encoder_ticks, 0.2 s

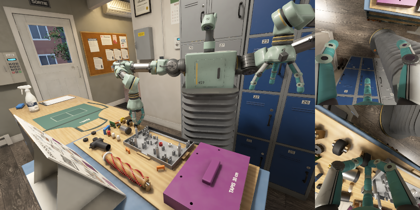R joints 21 95 -35 137 -125 92 133, 273 -413 61, 0 0 -100, 43 90 0, 10, tips 0 -21 146, 7 6 145, -7 6 145. L joints 127 52 -97 127 -97 116 -41, 344 224 288, 0 0 -100, 21 -98 0, 142, tips 0 82 147, 71 -41 147, -71 -41 147. Torso joints 368. Base. Camera 1006 -72 445, -91 -25 -34, -24 97 -7
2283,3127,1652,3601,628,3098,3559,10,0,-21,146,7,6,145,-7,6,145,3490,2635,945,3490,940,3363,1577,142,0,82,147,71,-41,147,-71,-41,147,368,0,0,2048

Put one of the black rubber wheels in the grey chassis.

2292,3135,1663,3604,643,3109,3552,0,0,-11,142,2,-2,141,-2,-2,141,3490,2635,945,3490,940,3363,1577,142,0,82,147,71,-41,147,-71,-41,147,368,0,0,2048
